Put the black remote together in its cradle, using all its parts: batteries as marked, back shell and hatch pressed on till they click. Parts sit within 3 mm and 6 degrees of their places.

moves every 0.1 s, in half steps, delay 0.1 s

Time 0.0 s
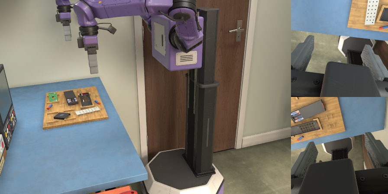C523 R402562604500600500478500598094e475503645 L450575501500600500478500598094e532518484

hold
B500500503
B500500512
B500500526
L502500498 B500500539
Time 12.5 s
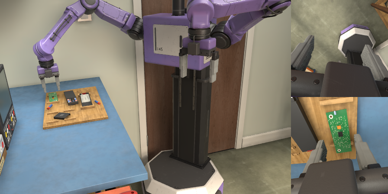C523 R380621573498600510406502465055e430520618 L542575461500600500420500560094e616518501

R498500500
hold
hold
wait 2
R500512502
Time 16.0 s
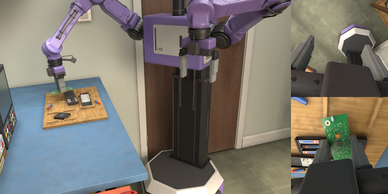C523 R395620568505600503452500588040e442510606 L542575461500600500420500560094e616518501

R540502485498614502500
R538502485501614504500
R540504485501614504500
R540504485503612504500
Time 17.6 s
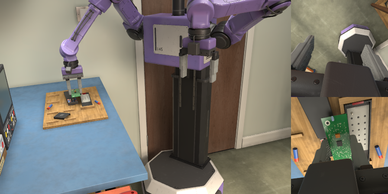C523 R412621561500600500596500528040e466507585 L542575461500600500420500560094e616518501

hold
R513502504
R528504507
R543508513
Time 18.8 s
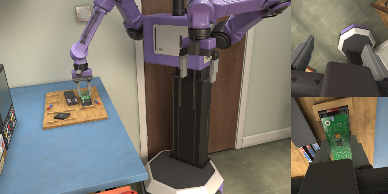C523 R423627564500600500596500528040e470505585 L542575461500600500420500560094e616518501

R500506500
hold
R500502500500500500510
R500500500500500500509
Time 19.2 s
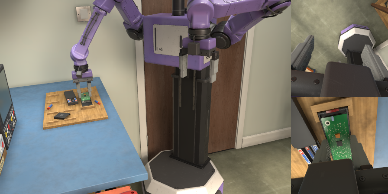C523 R423628564500600500596500528045e469505584 L542575461500600500420500560094e616518501

hold
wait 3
R500486500
R496470501
R480454501500496502500
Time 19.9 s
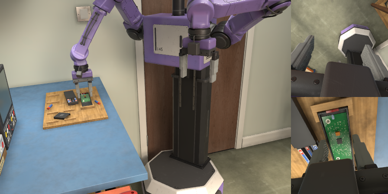C523 R423627564501600500596500528049e469505584 L542575461500600500420500560094e616518501

R460450503500494500500
R435468501500490500500
R421490502500488500500
R427510501502488500500
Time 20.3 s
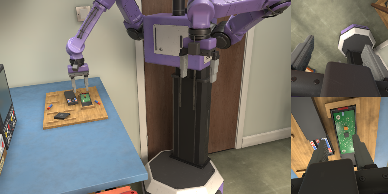C523 R417619564500600499595500531049e470503587 L543575461500600500420500560094e616518501

R445512501500492500509
R466508502500494500500
R482502501
R490502500
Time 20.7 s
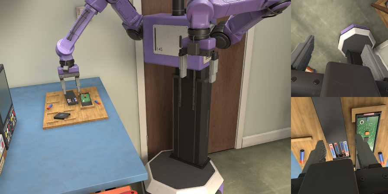C523 R406621565501600500593499536058e462507587 L542575461500600500420500560094e616518501

R494502499
hold
R498500500
hold
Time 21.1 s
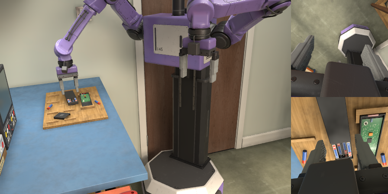C523 R405622565500600500593500537058e461508587 L542575461500600500420500560094e616518501

hold
R500516500
R500534500
R500544500
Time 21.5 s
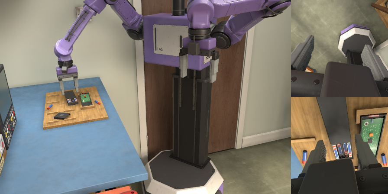C523 R405623565500600500593500537058e460508587 L542575461500600500420500560094e616518501

R500540500
R500528500498500502500
R500518500
R500508500
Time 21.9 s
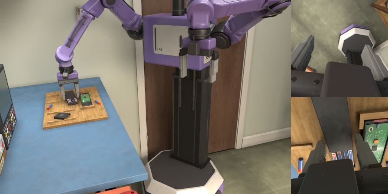C523 R405629565500600500593500537058e457512585 L542575461500600500420500560094e616518501

R500504500
hold
R500500500500500500496
hold
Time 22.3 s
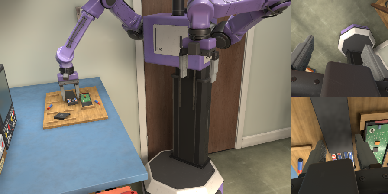C523 R405630564500600499593501537055e457512585 L542575461500600500420500560094e616518501

R500500502500500500484
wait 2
R500500500
R500498500
R500486500
